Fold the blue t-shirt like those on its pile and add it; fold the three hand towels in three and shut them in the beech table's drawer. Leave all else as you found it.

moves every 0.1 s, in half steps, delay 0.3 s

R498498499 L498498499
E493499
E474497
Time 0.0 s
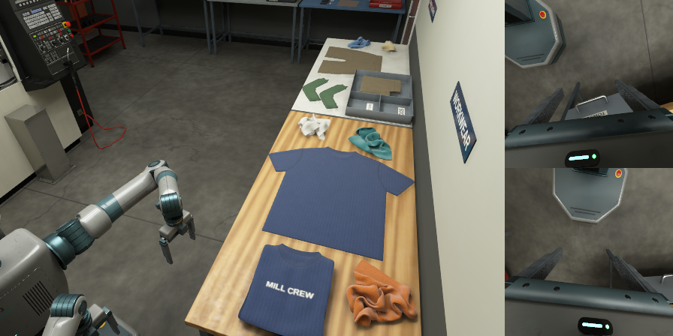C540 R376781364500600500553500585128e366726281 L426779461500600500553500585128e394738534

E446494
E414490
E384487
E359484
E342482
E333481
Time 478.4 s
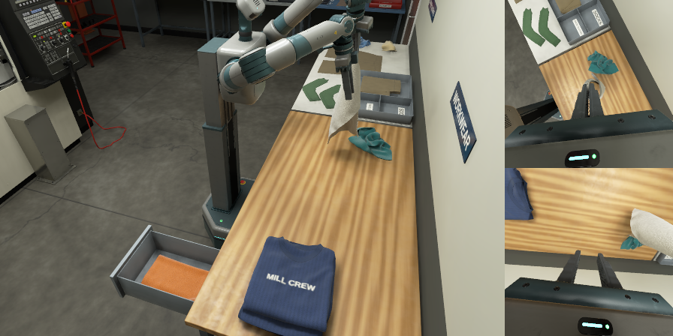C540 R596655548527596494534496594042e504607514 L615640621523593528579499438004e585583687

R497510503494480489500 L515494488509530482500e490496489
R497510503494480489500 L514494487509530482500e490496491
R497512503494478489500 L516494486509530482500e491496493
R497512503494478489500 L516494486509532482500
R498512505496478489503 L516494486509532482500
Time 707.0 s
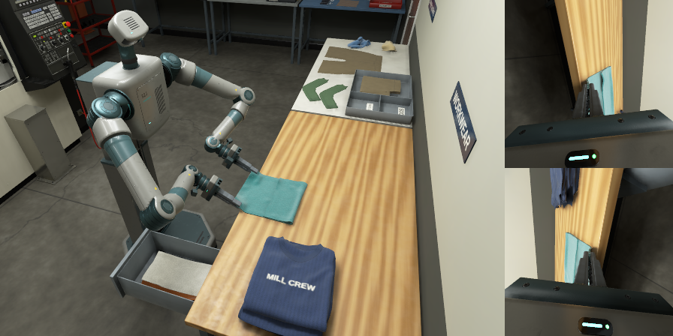C540 R485772517582551473453586518004e415717455 L504772575581551471548414485003e487712665

R515468495513498527500 L515470493506500530500
R515472495513498527500 L513474495506502530500
R513474495513498527500 L513476495506502530500
R511478494513498527500 L513478495503502528500
R511480494513498525500 L513480495505502528500
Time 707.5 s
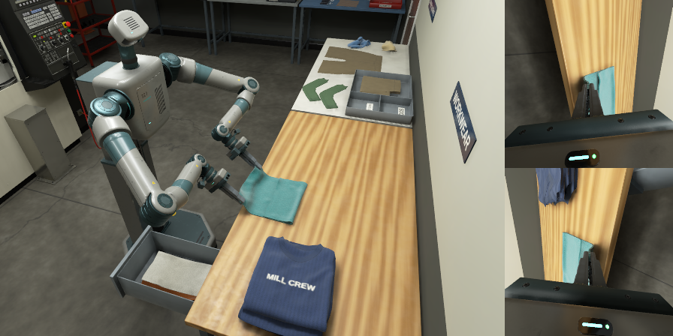C540 R489766516571568480437573525004e418705449 L508766574569568474566427482003e493700667

R509486495512498523500 L509486497505502526500
R508490497511498520500 L508490497503502522500
R504494499509500514500 L504494499503502516500
R502496499506500511500 L502496499502500512500
R500496500
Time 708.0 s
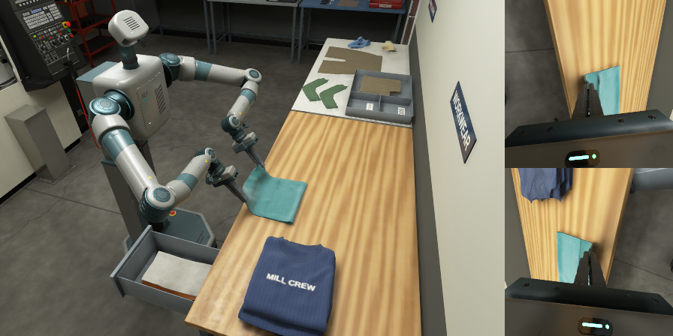C540 R491762515558580487425560529004e420697446 L511762573555580475577440479003e496691669

hold
hold
L498498501
hold
hold
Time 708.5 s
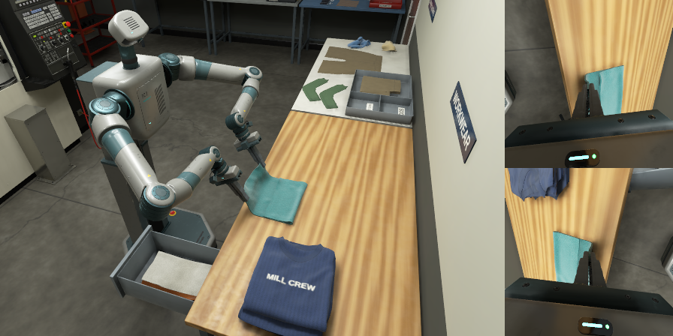C540 R492762515553584489422554531004e420694445 L512762573549583476581446478003e497688670

B503500500
B511500500
B523500500
B535500500
B544500500
B548500500
B549500500
B545500500
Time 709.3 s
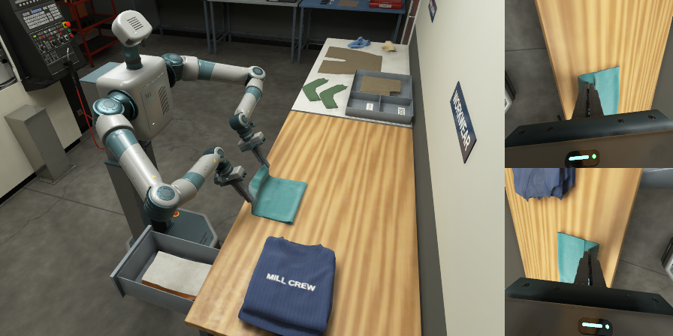C540 R499761512554584489422554531004e428694443 L519762570550583476581445478003e504688667

B538500500
B527500500
B516500500
hold
hold
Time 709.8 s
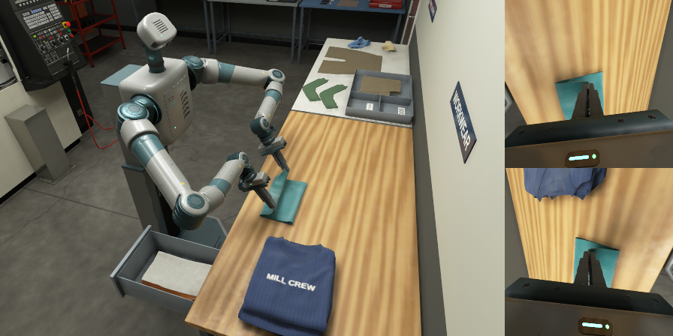C540 R524762504553584490422554531004e453694434 L544762562549584476581446478003e529688659

hold
hold
hold
hold
hold
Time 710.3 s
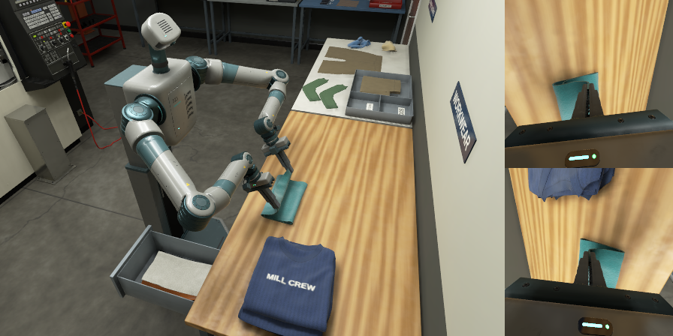C540 R525761503554584489422554531004e454694434 L545762561550583476581445478003e530688658

hold
R498498501501500502500 L498498501501500502500
R500500500502500506500 L500500500502500506500
R501502497506498511500 L504502501502502512500
R503504497509498514500 L504504501504502518500
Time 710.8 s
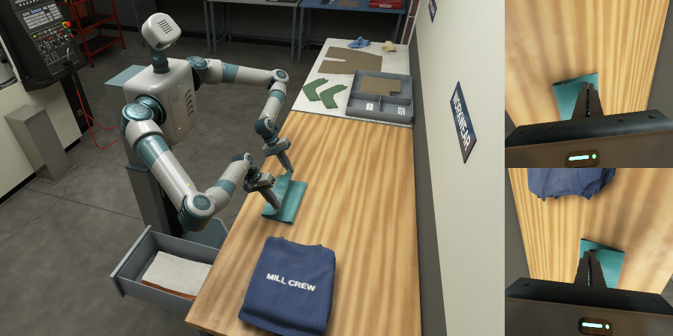C540 R526762503553584489422554531004e454694434 L546762561549583476581446478003e531688658

R504506494511496520500 L506506500504504524500
R505506496515496525500 L506506500503504528500
R506506494516496528500 L508506499505504532500
R505508496517496530500 L509508501505504534500
R505508496517496530500 L508508499505504534500
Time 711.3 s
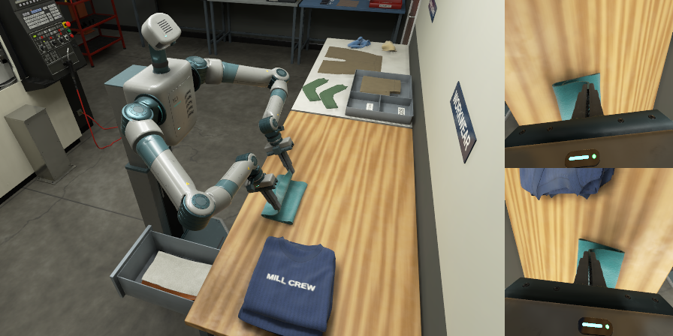C540 R526763502546589494417545532004e455691433 L547763561540589477586455476003e531685659

R506508498517496530500 L508508499505506534500
R505508496517496530500 L506508498505506534500
R504510499517496532500 L506508498506506536500
R504508499517494532500 L506508498506504536500
R506508498515494531500 L506508498508504535500
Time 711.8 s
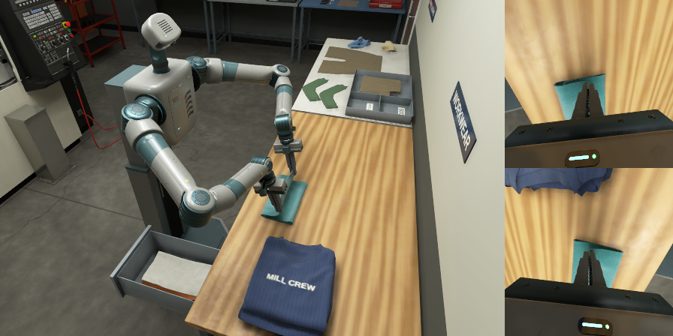C540 R528765501527596505409524534004e456687433 L549765561519596480593476472003e532681657

R505508496515494531500 L506508500507506533500
R503510497513494532500 L506508498509506533500
R501510497513494532500 L504510501509506533500e509508444
R501510497513494532500 L504512499509506533500
R503510497513494533500 L504512501509508533500
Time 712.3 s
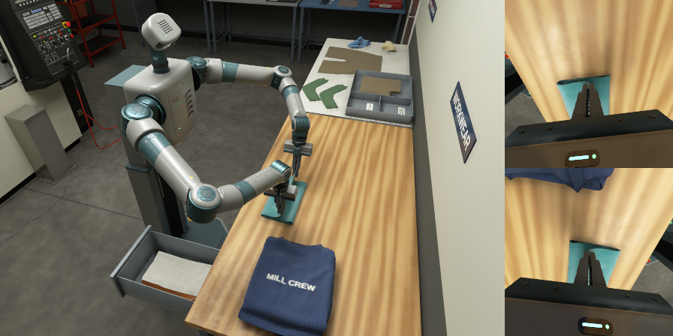C540 R530768501502598518405496531004e462687438 L550768560490598485594505467003e534681650

R503512497513494533500 L504512501510508535500
R503512497513492532500 L504512501509508533500
R501512497510492530500 L504512499511506532500
R501510497509494527500 L504510499509506527500
R499508498508496523500 L502508499508504523500
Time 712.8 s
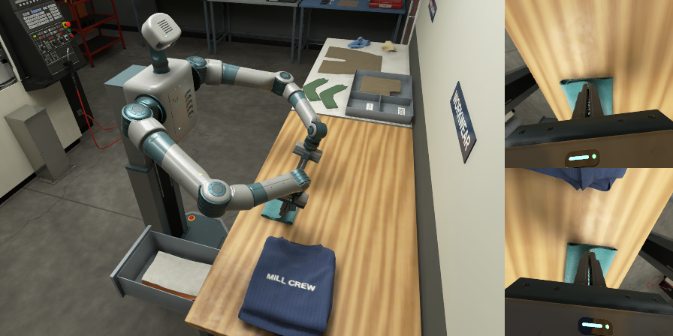C540 R531770500479594527407472525004e469689445 L552770560468594491589527464003e535684639

R497504499506496517500 L501506502506504517500
R498502501504498511500 L499502503504502511500
R498500501502498506500
hold
hold
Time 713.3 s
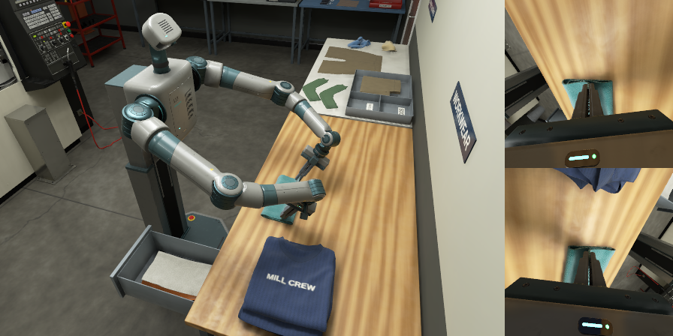C540 R531773500460586533414453518004e478693459 L553773560448586498580547463003e534689622

hold
R496498499500500500510 L498498501500500500510
R496498499500500500503 L498498501500500500504
R496496501500500500496 L498498501500502500496
R499496503500500500497
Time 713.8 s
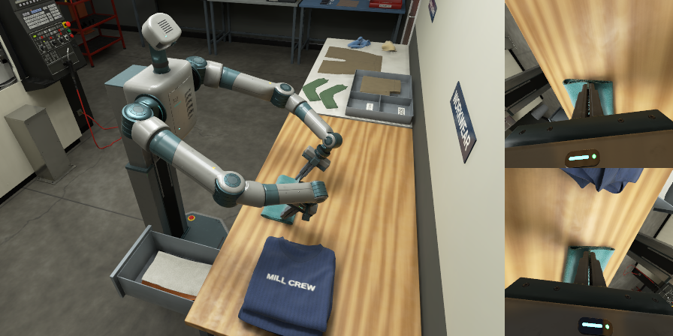C540 R531773500459585533414451518004e478693460 L553773560447585498579549463003e534690622

R498494501500500500507 L498496501500500500509
R498494501 L498494501500500500500
R498492501498500501513 L498492501500500500506
R500492500 L500492500
R502490499e511492513 L500492500499500498503
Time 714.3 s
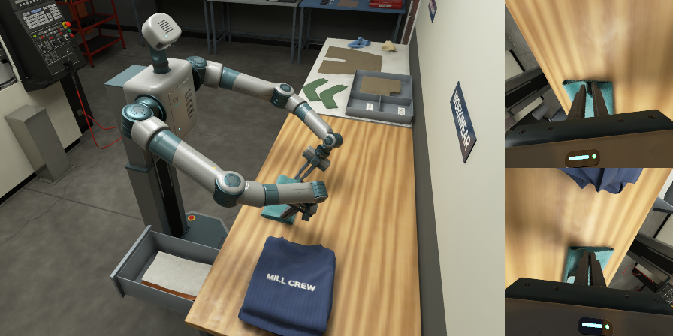C540 R531773500458585533415451518009e478693460 L553773560447585499579549462015e534690621

R506492498499500496500e508488506 L504492499501500496500
R509490497497502492504 L509492497500500494500
R517490494495502491500 L517490494499498492500
R523490492495502491500 L522490490499498490504
R527490491495502491500 L527490491498498488500
